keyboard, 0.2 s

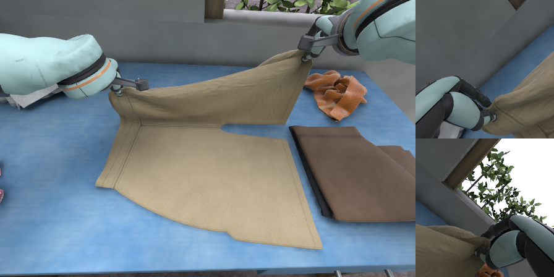R 218 201 400, 1 93 37, 15 -37 92, 0, tips 14 37 102, 18 50 105, 3 44 103. L -197 305 391, -7 97 25, 27 26 -93, 0, tips 14 -34 104, 18 -48 106, 1 -45 105. Base. Head -11 34. Camera 1233, 4 77 64, 100 -5 0

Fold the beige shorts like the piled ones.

R> w1 L> w1 x1
